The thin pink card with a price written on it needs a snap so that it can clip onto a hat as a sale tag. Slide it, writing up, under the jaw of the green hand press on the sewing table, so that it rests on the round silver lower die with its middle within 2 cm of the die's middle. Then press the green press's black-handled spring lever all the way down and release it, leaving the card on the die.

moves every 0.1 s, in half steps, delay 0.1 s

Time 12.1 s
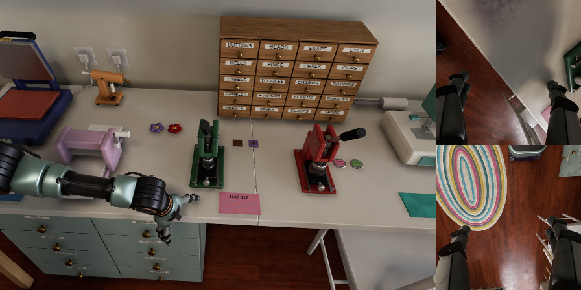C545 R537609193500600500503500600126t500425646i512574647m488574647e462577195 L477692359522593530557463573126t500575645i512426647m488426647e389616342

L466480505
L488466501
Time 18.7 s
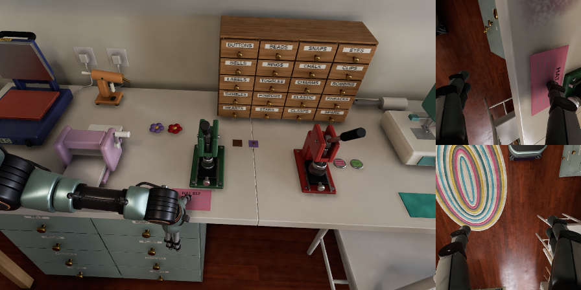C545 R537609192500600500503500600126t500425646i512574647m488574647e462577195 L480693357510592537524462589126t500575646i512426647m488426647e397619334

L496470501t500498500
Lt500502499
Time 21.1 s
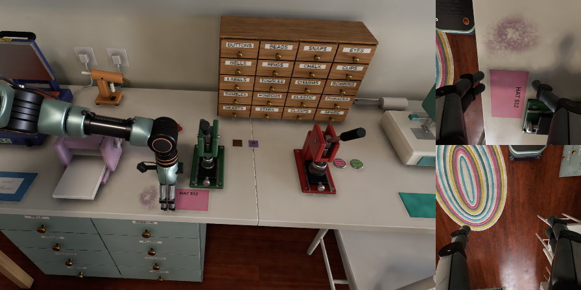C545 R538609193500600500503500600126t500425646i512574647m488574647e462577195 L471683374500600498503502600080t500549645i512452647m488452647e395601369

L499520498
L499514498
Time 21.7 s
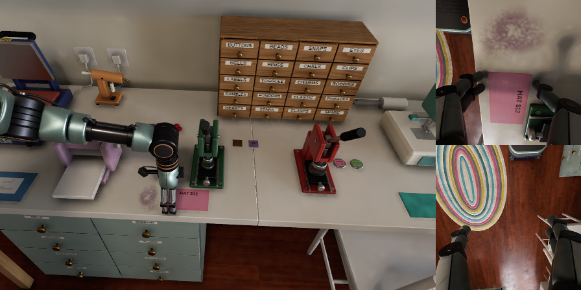C545 R537609192500600500503500600126t500425646i512574647m488574647e462577195 L472686374500600499503501600080t500549645i512452646m488452646e396603366

Lt500490500i500509500m500509500
Lt500487500i500512500m500512500
Li500513500m500512500
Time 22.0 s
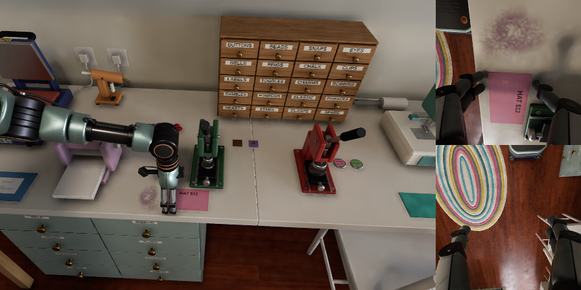C545 R537609192500600500503500600126t500425646i512574647m488574647e463577195 L472686374500600499503501600080t500549645i512452646m488452646e396603366

Lt500489500i500512500m500512500
Lt500497500i500512500m500512500
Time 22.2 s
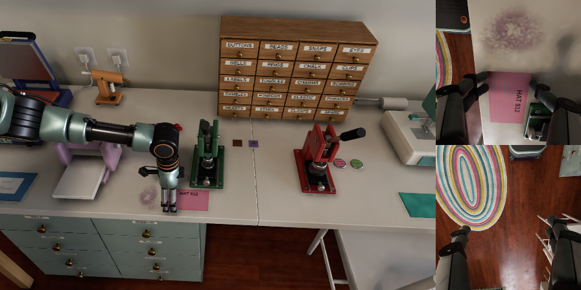C545 R537609192500600500503500600126t500425646i512574647m488574647e463577195 L472686374500600499503501600069t500544645i512458646m488459646e396603366

Lt500497500i500502500m500502500
Lt500493500i500504500m500504500
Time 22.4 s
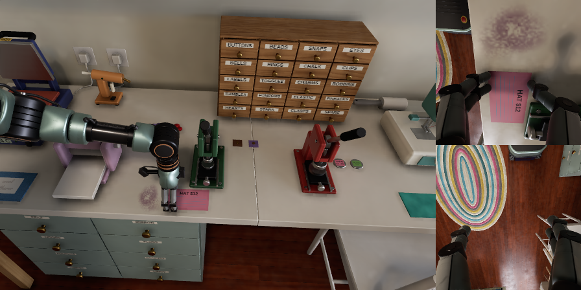C545 R537609192500600500503500600126t500425646i512574647m488574647e463577195 L472686374500600499503501600059t500541645i512464646m488464646e396603366

Lt500490499i500505499m500505499
Lt500489499i500506500
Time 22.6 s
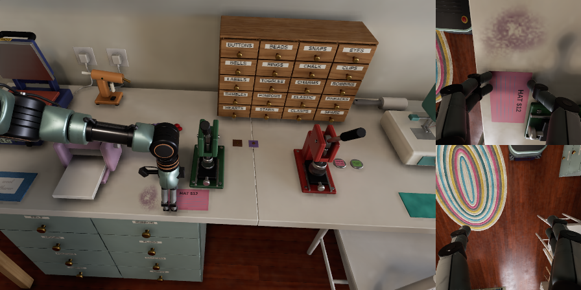C545 R537609192500600500503500600126t500425646i512574647m488574647e462577195 L472686374500600499503501600058t500540645i512465646m488465646e396603366

Lm500506499
Li500506500
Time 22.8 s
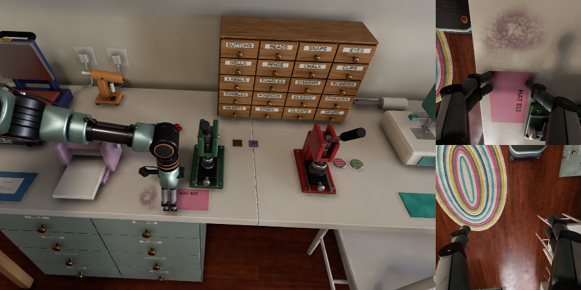C545 R537609192500600500503500600126t500425646i512574647m488574647e463577195 L472686374500600499503501600053t500536645i512465646m488466646e396603366

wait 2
L493502500
L493496500
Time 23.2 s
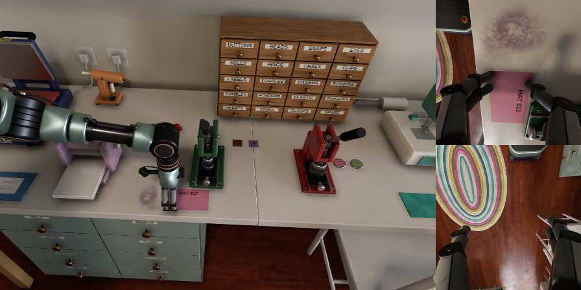C545 R537609192500600500503500600126t500425646i512574647m488574647e463577195 L472686374500600499503501600053t500536645i512465646m488466646e396603366

L494488499
L497476500
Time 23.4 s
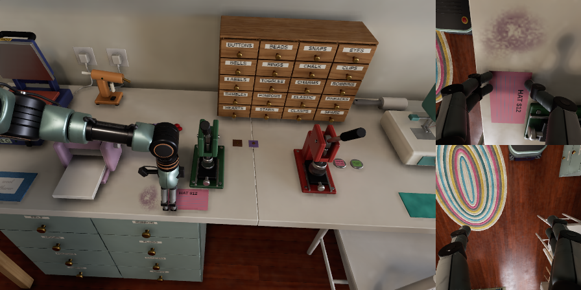C545 R538609193500600500503500600126t500425646i512574647m488574647e463577195 L471685374500600498503502600053t500536645i512466646m488466646e396603366

L502466499500502497500
L504460502501502494500
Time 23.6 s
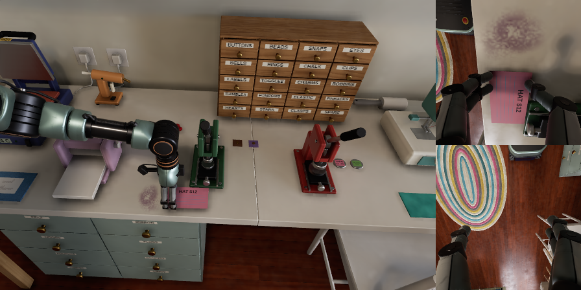C545 R538609193500600500503500600126t500425646i512574647m488574647e463577195 L472684374500600498503502600053t500536645i512466647m488466646e395602367

L514462519499502488500
L526468541500500483500
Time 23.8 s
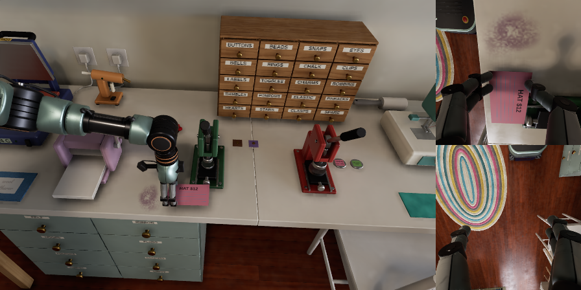C545 R538609193500600500503500600126t500425646i512574647m488574647e462577195 L472679374502600499504501600053t500536645i512466647m488466646e394600369

L529482558500500483500
L529492566500500487500
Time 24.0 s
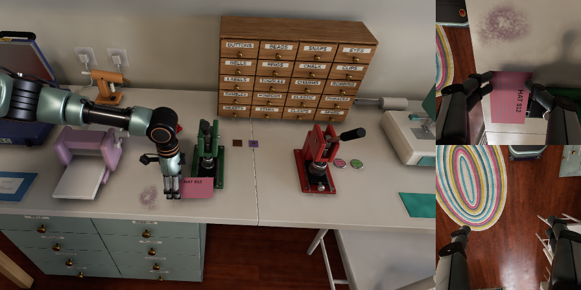C545 R537609193500600500503500600126t500425646i512574647m488574647e462577195 L475677378507600498504501600053t500536645i512466647m488466646e394597373

L526498561500500493500
L522496556
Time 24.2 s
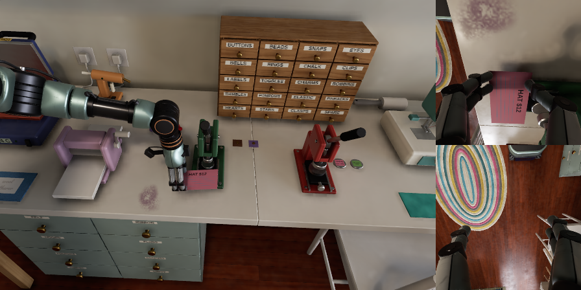C545 R538609193500600500503500600126t500425646i512574647m488574647e462577195 L479676386512599498504502600053t500536645i512466647m488466646e396594375

L516496548500500497500
L514496545
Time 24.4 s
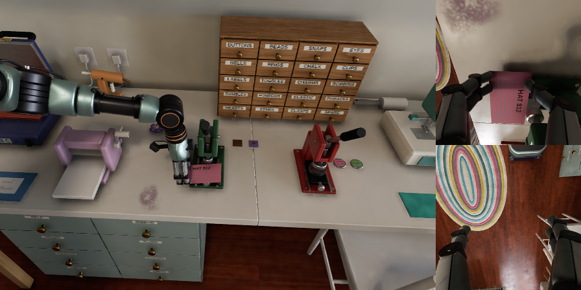C545 R538609193500600500503500600126t500425646i512574647m488574647e462577195 L482676392513599498504502600053t500536645i512466647m488466646e399594376

L509498541
L505496536
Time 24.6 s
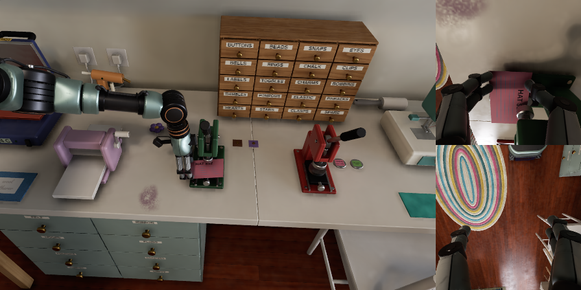C545 R538609193500600500503500600126t500425646i512574647m488574647e462577195 L483676396514599497504502600053t500536645i512466647m488466646e401594376

L503498530
L501500524
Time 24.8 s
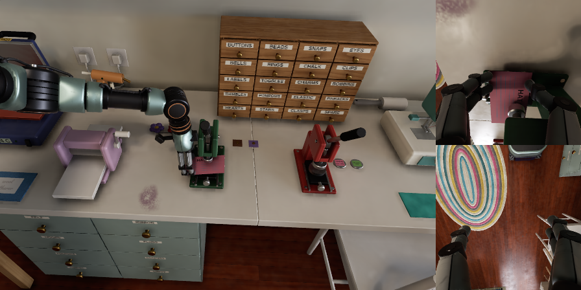C545 R538609193500600500503500600126t500425646i512574647m488574647e462577195 L484676399514599497504502600053t500536645i512466647m488466646e404593376

L500502513
L499502506
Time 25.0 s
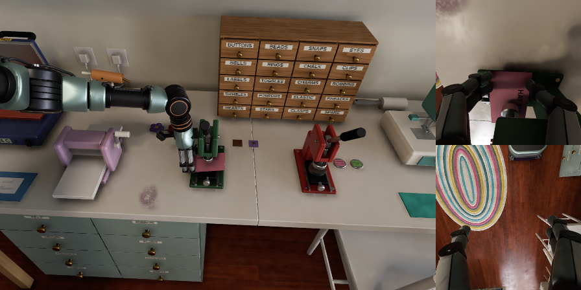C545 R538609193500600500503500600126t500425646i512574647m488574647e462577195 L484677403514599497504502600053t500536645i512466647m488466646e405593376

hold
hold
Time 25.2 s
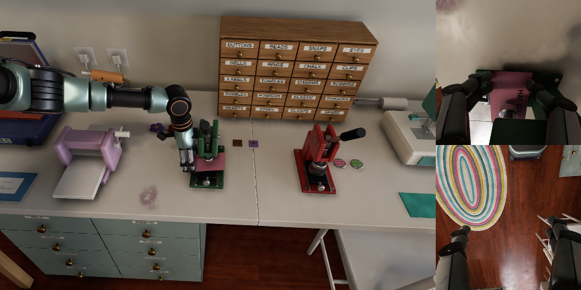C545 R538609193500600500503500600126t500425646i512574647m488574647e462577195 L484677403514599498504502600053t500536645i512466647m488466646e406593375

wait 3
L498496497
hold
L496496498
hold
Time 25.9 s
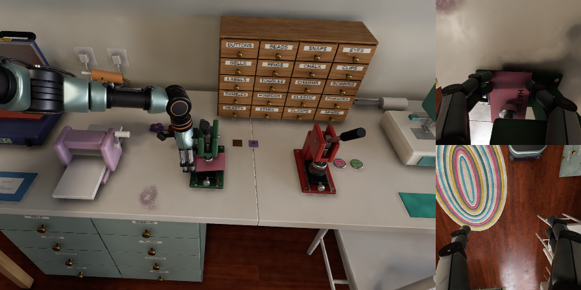C545 R538609193500600500503500600126t500425646i512574647m488574647e462577195 L484677403514599498504502600053t500536645i512466647m488466646e406593375

hold
hold
Lt500496500i500503500m500503500
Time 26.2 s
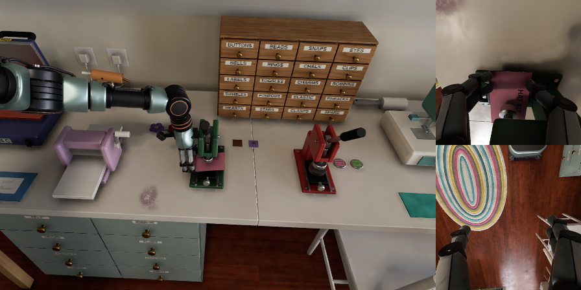C545 R538609193500600500503500600126t500425646i512574647m488574647e462577195 L484677403514599498504502600053t500536645i512466647m488466646e406593375

Lt500501500i500498500m500498500
Lt500505500i500494500m500494500
Lt500506500i500494500m500493500
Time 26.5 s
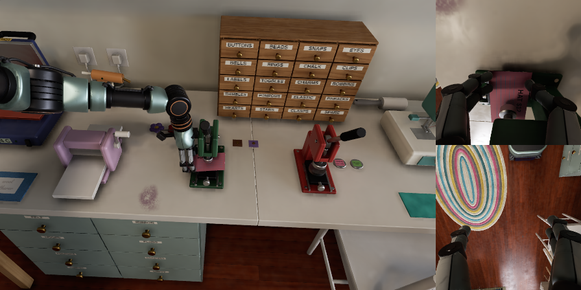C545 R538609193500600500503500600126t500425646i512574647m488574647e462577195 L484677403514599498504502600053t500536645i512466647m488466646e406593375

Li500494500
Lt500502500i500498500
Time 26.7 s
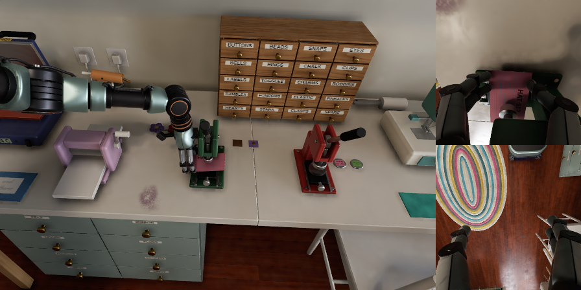C545 R538609193500600500503500600126t500425646i512574647m488574647e462577195 L484677403514599498504502600061t500540645i512462647m488462646e406593375

Lm500499500
L498496497
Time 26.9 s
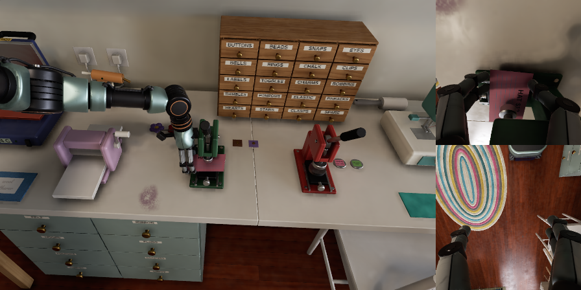C545 R538609193500600500503500600126t500425646i512574647m488574647e462577195 L484677403514599498504502600065t500542645i512459647m488459646e406593375

L495490496
L490482497
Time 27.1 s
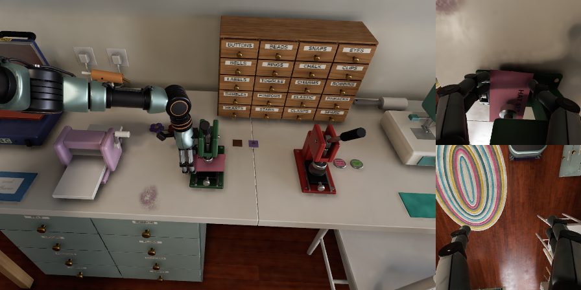C545 R538609193500600500503500600126t500425646i512574647m488574647e462577195 L484677403514599498504502600065t500542645i512459647m488459646e406593375

L476468501
L461458502
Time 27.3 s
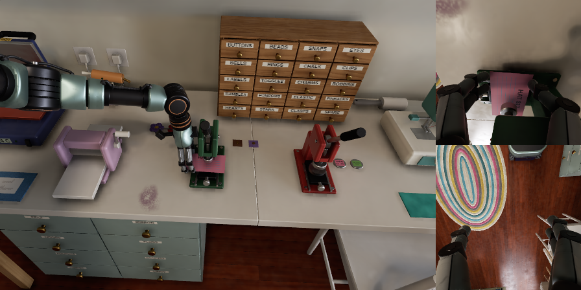C545 R538609193500600500503500600126t500425646i512574647m488574647e462577195 L483675403514599498504502600065t500542645i512459647m488459646e405592377

L453448498504500499500
L454444489510500497500
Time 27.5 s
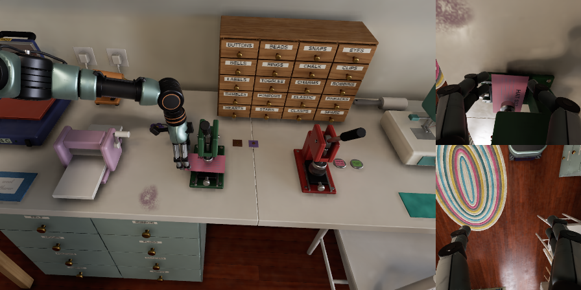C545 R538609193500600500503500600126t500425646i512574647m488574647e462577195 L479671403514599498504501600065t500542645i512459647m488459646e400588381

L472440476518500494500
L492442463524500492500
